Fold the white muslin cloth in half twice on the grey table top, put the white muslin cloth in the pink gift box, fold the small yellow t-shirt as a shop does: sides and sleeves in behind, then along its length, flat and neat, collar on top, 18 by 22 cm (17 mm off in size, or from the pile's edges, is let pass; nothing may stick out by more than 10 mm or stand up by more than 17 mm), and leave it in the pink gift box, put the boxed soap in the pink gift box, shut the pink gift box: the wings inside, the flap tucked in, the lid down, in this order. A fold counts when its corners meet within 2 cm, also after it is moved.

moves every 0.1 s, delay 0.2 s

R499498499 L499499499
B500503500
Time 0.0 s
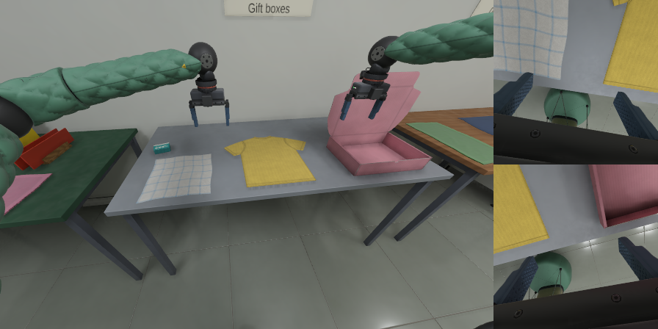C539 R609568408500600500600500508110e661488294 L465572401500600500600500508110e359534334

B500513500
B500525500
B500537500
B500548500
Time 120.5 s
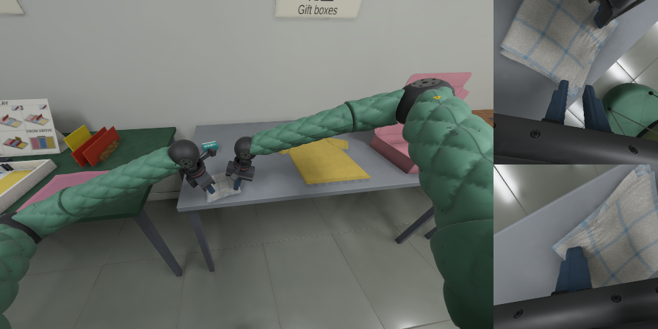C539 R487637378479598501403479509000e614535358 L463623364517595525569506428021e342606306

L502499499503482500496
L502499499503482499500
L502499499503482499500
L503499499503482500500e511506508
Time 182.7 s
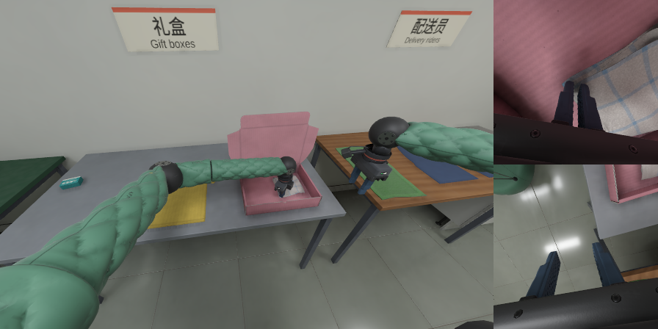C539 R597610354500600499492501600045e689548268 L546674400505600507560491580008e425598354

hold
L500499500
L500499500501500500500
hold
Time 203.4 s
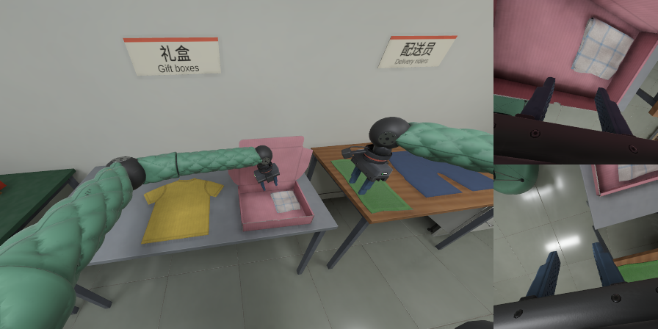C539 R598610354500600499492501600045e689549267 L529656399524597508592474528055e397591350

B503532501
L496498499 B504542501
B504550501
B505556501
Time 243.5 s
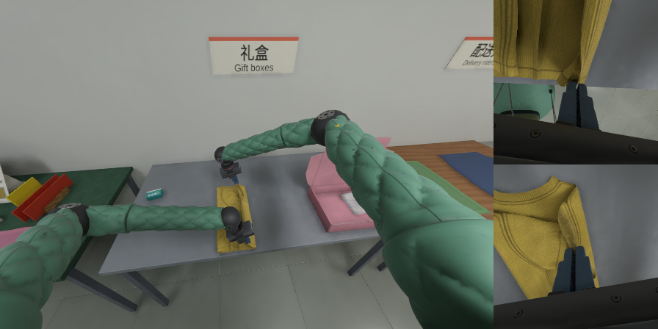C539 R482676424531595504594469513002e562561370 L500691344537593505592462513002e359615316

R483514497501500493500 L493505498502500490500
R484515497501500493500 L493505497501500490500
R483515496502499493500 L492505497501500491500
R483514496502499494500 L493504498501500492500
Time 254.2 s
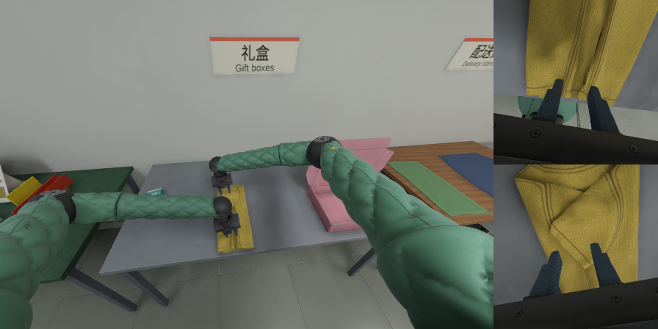C539 R469688416508600501599492515040e572582367 L482690353511599501598489514034e360602324

R497498497500500500500
L497498498500500500500
hold
L502499500
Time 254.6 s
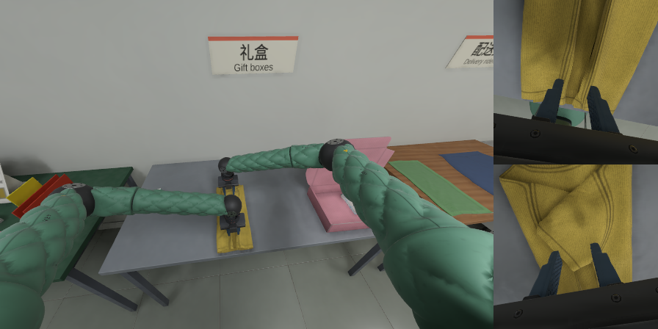C539 R473689415500600500599500515040e579584366 L483692354500600500599500514034e365602329

hold
hold
hold
hold
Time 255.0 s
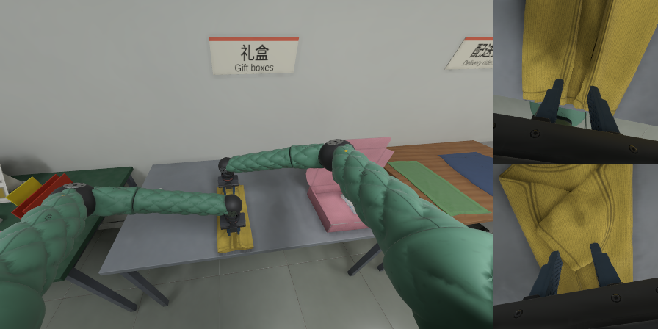C539 R473689415500600500599500515040e579584366 L484692355500600500599500514034e366602329

hold
R500498499 L500499499
R499498498 L499499499
R499498498 L499498499
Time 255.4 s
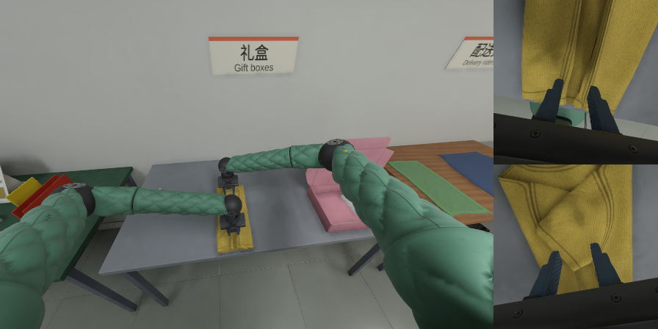C539 R473689415500600500599500515040e579584366 L484692355500600500599500514034e366602329

hold
hold
L501499499
R501498500 L502499499500500500503
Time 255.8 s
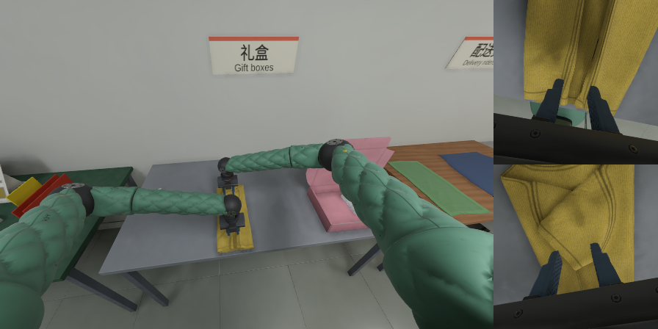C539 R473689415500600500599500515040e579584366 L483692355500600500599500514034e365602328

R506499502 L505499497
R512500505 L510499495500500500505
R518501508 L516500492e514503508
R521502510 L520501491501500500504
R523504512 L521503491
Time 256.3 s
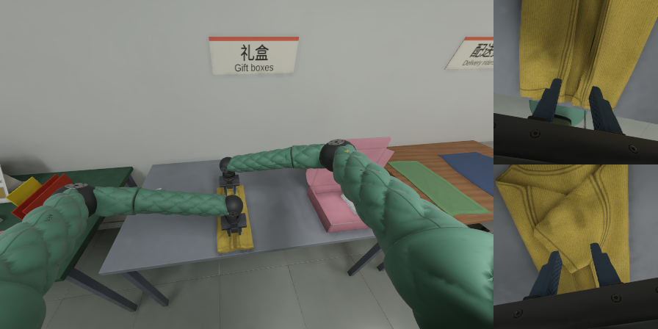C539 R477690417500600500599500515040e582584365 L487692353500600500599500514039e368603330

R521506511500500500503 L519504491500500500503
R518509511 L516507491
R514514509e495512498 L515511491
R509519506e490515498 L511517492
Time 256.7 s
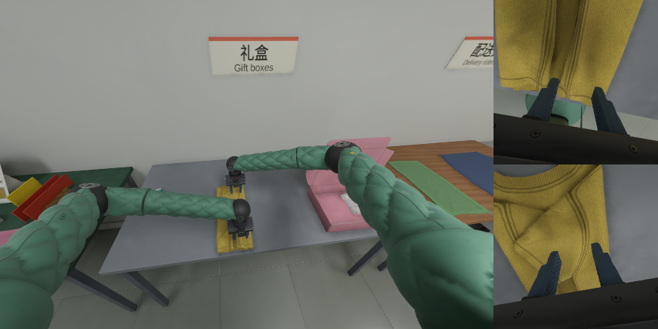C539 R485693422500600500599500515043e585586364 L494694350500600500599500514046e374606332

R506520504e488517498 L506518495
R503517502e489516497 L503515497
R501511501e489513498 L501510498
R500505499500501500497 L500505498
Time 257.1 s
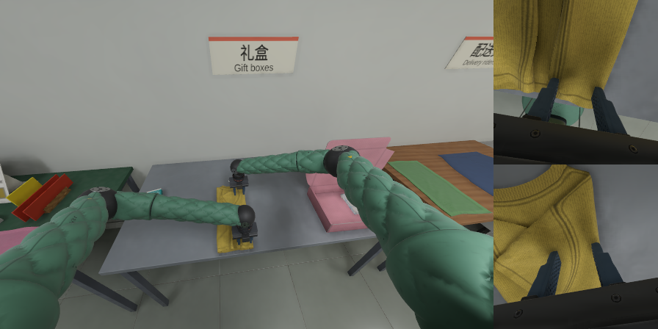C539 R487701425500600500599500515043e584590363 L497702348500600500599500514046e378611332

R501501498500501500496
R501499499500500500509 L500499499
R501499499
hold
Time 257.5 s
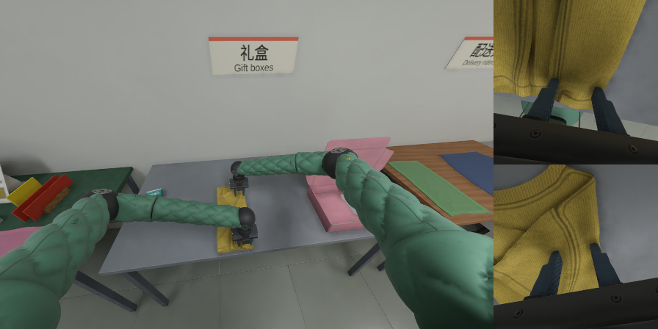C539 R488703425500600500599500514039e584591363 L497703348500600500599500514046e378612332

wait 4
R500500499 L500500499
R500502499 L500502499
R500503499 L500503499
R500503499 L501503499
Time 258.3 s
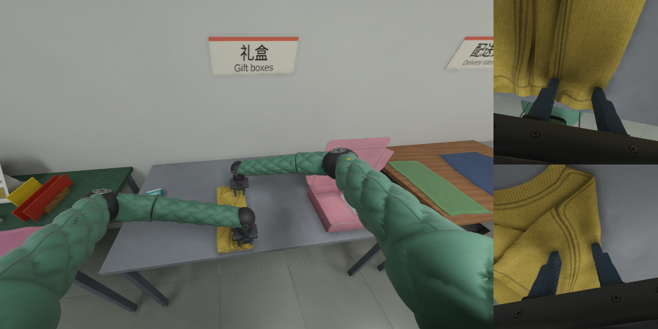C539 R488703425500600499599500514042e584591363 L497703348500600500599500514046e378612332

R500504499 L500504499
L500504499
hold
R500504499
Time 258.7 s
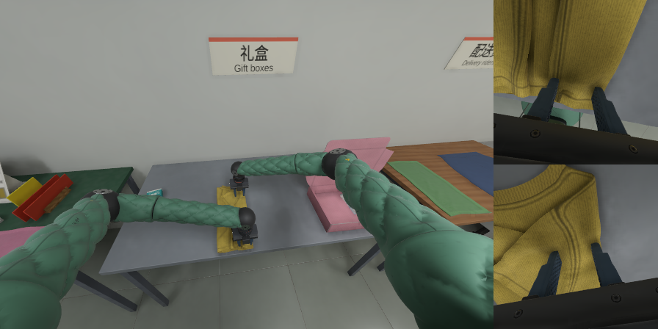C539 R487704426500600499599500514041e583592364 L497704348500600500599500514046e378612333

L500504499
hold
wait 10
R501494496501500499500 L500496500
R501485493 L500487502
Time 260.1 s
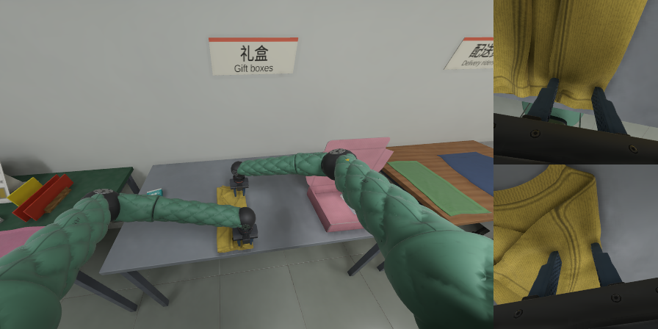C539 R487704426499600499599501514041e583592364 L497704349499600500599501514046e378612333

R500477492 L499480503
R501474492501500500500 L499477501
R501482494 L500484499500500499500
hold
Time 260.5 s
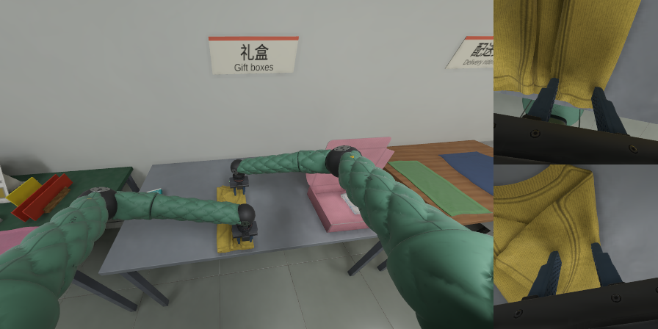C539 R488696422500600500599500514042e588587363 L497697349500600500599500514046e377609332

hold
hold
hold
R500498499 L501499499
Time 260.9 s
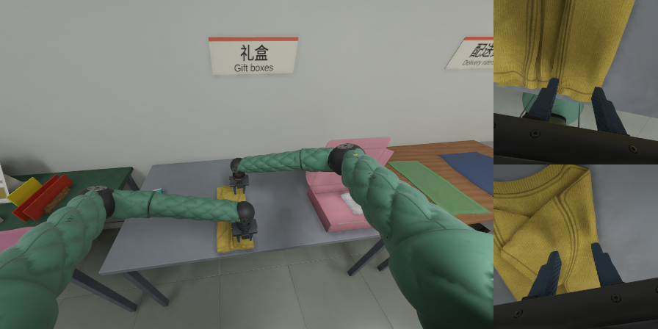C539 R488695422500600501599500514042e588587364 L497696349501600500599499514046e376609333

hold
L502499499
L501499499
hold
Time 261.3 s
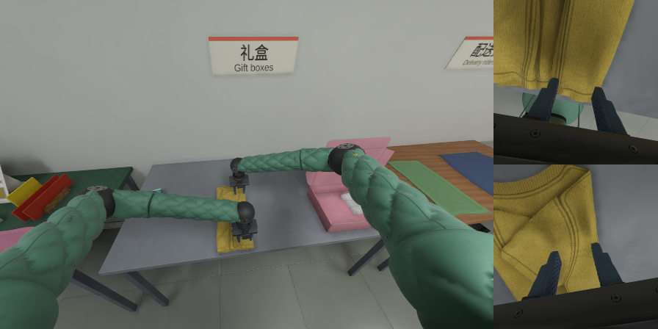C539 R488695422500600501599500514042e588587363 L497696349501600500599499514046e376609332

hold
hold
R493495492e489501502 L492496504e495494500
R486492484 L483492509e487489498
R481489481 L477489511e482488495
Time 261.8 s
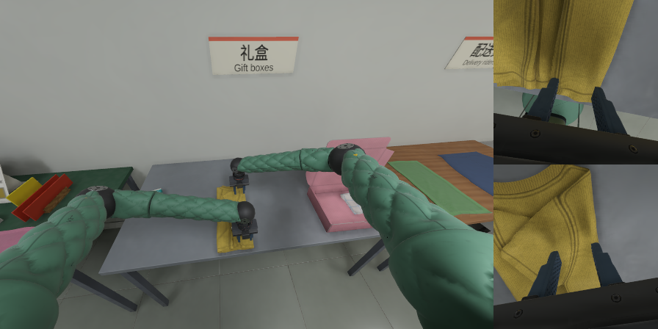C539 R488695422500600500599500514042e588587363 L497696349501600500599499514046e376609332

R482491482 L478490510e484490495
R488493488 L487493506
hold
hold
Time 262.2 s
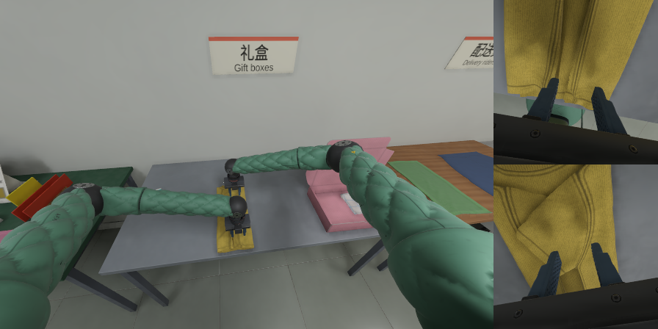C539 R480691415500600501599500514042e586584365 L488692354501600500599499514046e369603331

hold
L501499499
hold
R501498499
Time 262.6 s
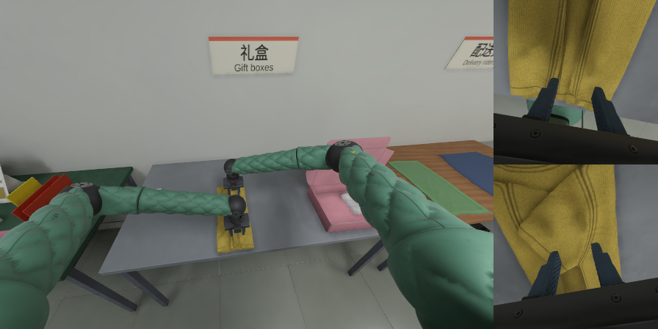C539 R480691415500600500599500514042e585584364 L488692354501600500599499514046e369603330

hold
hold
hold
L496505498501500500496
L491511496
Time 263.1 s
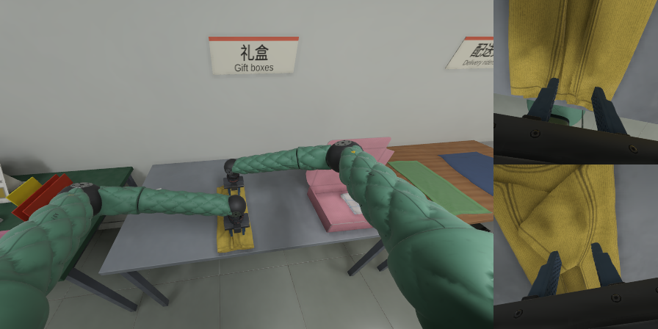C539 R481691415500600500599500514042e586584365 L488692354501600500599499514046e369603331

L490515495500500501500
L494516496500500501496
L497518497
L499517498
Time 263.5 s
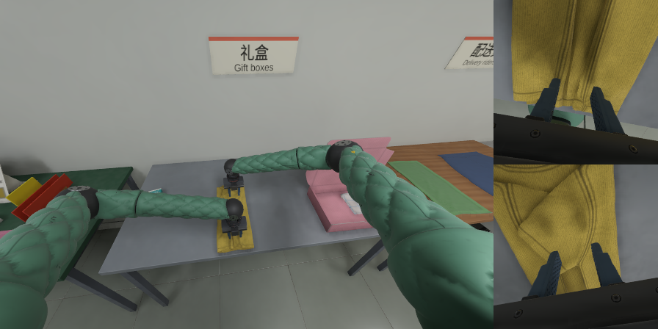C539 R481691415500600501599500514042e586584365 L485698353500600500599500514038e367606328

L500510498
L501503498500500500497
L501499499500500500508
hold
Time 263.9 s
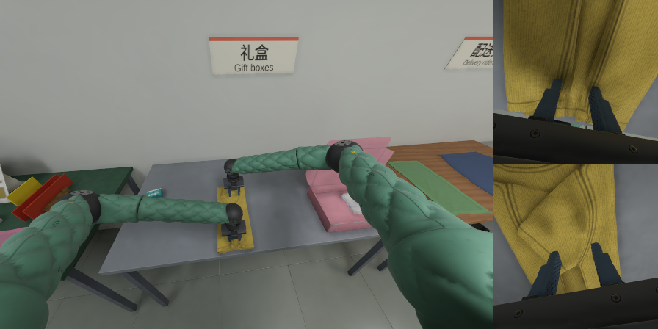C539 R481691415500600500599500514042e586584365 L484703352500600500599500514035e368608327

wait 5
L500500499
L500501499
L500502499
L501502499
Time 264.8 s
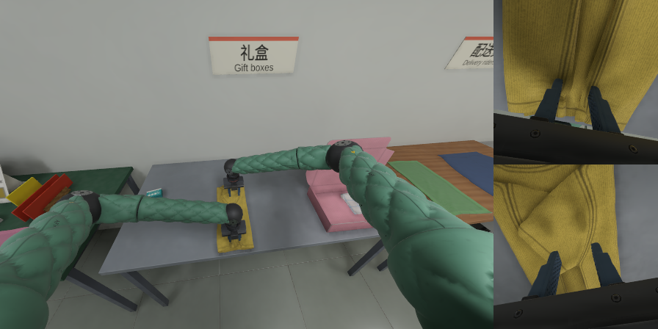C539 R481691415500600500599500514042e586584365 L484703352500600500599500514036e368608327

hold
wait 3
L501501497
L501501494
L501501491
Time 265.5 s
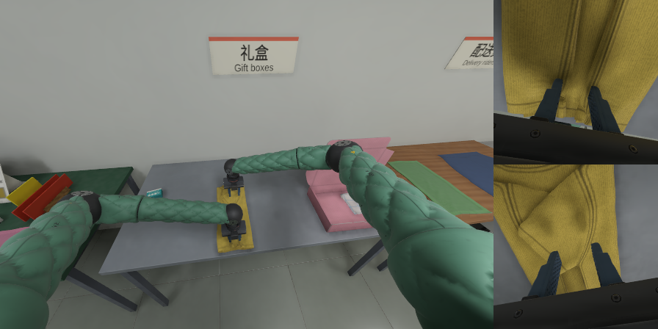C539 R481691415500600500599500514042e586584365 L484704352500600500599500514036e368609327

L502501488
L502501487
L502501486
L502501486
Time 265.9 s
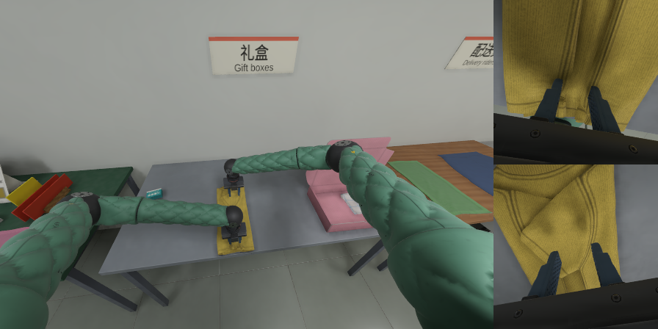C539 R481691415500600500599500514042e586584365 L485704349500600500599500514036e367610326

L502501486
L502501486
L502502486
L502502488
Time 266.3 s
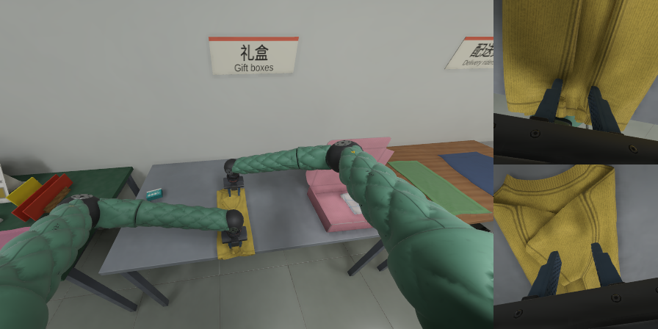C539 R481691415500600500599500514042e586584365 L485703344500600500599500514036e367611325

L502501490
L501501493
hold
hold
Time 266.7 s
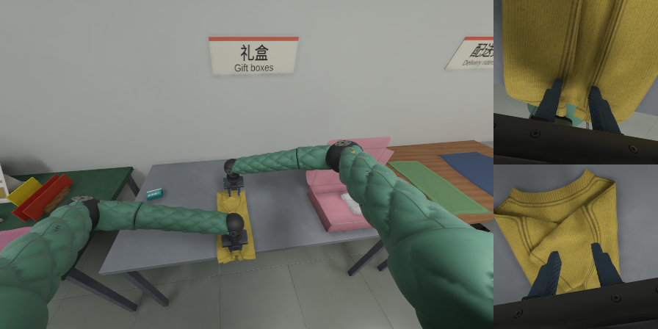C539 R481691415500600501599500514042e586584365 L486704341500600501599500514036e367612325

hold
hold
hold
hold
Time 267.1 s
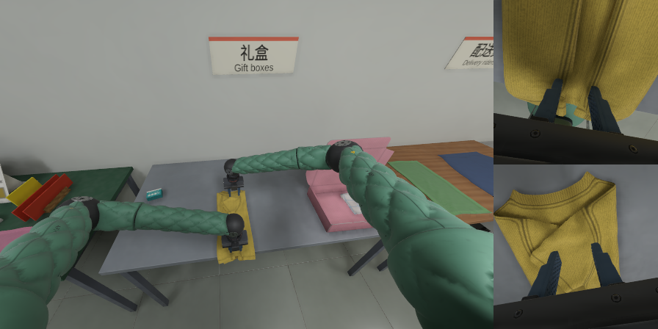C539 R481691415500600500599500514042e586584365 L486704340500600500599500514036e367613324

R509495497500496500500 L500496499500503500500
R518492494500492500503 L500491499500507500500
R527490485500488500500 L499485499500510501500
R531491474500485500500e529492494 L499482498500512501503
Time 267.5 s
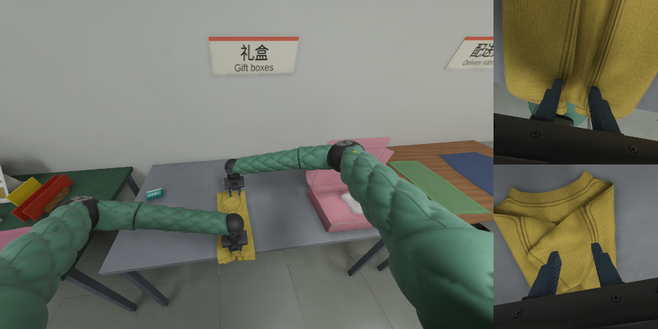C539 R483690414500600500598500518042e587584364 L486703340500600500599499512036e367612324

R531492469501485500500e530492493 L498482498500512501500
R526494469502486500500e526493493 L497486498502512501500
R520496471505486500500 L496490497505513501500
R514497474508486501500 L494492495508513502500
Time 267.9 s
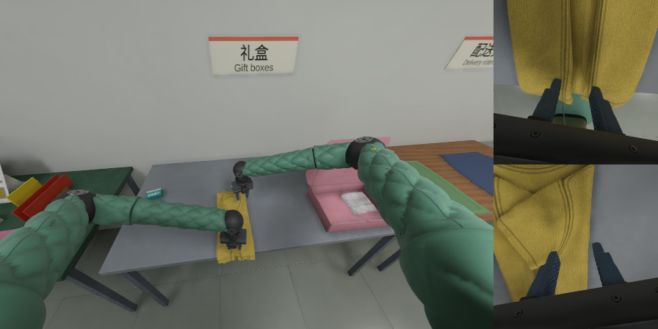C539 R495687403500600502592499540045e603578361 L484696340499600501600501493039e365606327

R512498471509487501500 L491494492509513503500e497489503
R513498468509487501500 L490493489509513503503
R514498463509487501500 L488493487509514502500
R515498461509487501500e521500490 L486494486510513502500
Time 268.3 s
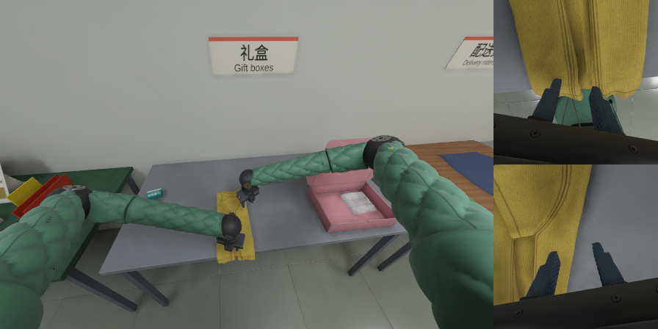C539 R501687393497599513584495554045e611576359 L482694338497599512597505476039e364603328

R514498459510487501500e520500490 L485494485510513503500
R513498458510486501500e520502489 L485494484509513503500
R513499458509487501500e519506488 L485494485509513503500
R512499458509487501500e519506488 L486495486509513502503
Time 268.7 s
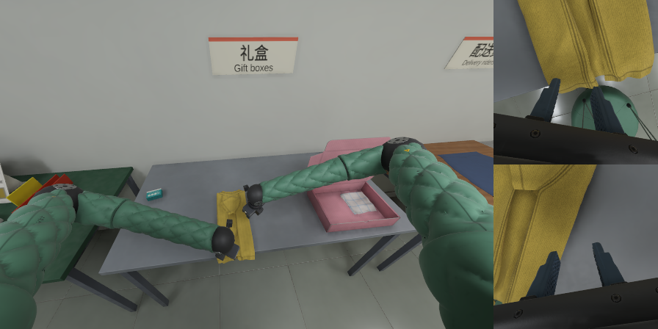C539 R507686375491596527570486570045e624575353 L475691332498596528589514457042e358599325

R511499460509487501500 L487496486510513502500
R509499462510487501500 L489496487510513502504
R508499465510486501500 L491497488509514503500e493494496
R506499470510487500500 L494498491509513503500e496493500
